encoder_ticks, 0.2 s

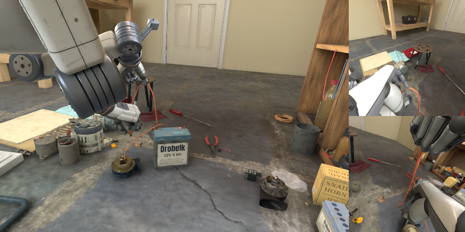R joints 19 -3 -96 76 -31 -71 115, 278 167 128, 17 31 -94, 99 -6 16, 8, tips 15 30 125, 16 63 126, 6 44 75, -10 40 66, -21 39 59. L joints -8 0 -33 118 -59 -115 133, 331 189 276, 54 22 -81, 37 -93 -1, 0, tips 18 -37 106, 20 -51 107, 7 -45 63, -10 -43 56, -22 -42 51. Torso joints 20. Camera 116 -474 441, 43 83 -37, 89 -44 4
2261,2013,955,2907,1691,1239,3357,8,15,30,125,16,63,126,6,44,75,-10,40,66,-21,39,59,1959,2051,1672,3386,1380,742,3559,0,18,-37,106,20,-51,107,7,-45,63,-10,-43,56,-22,-42,51,20

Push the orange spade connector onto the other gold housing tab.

2258,2021,980,2903,1688,1312,3269,6,15,31,125,16,62,126,6,44,75,-10,40,67,-21,39,59,1958,2051,1672,3384,1381,744,3561,0,19,-43,103,21,-45,104,7,-45,63,-10,-43,56,-21,-41,51,21
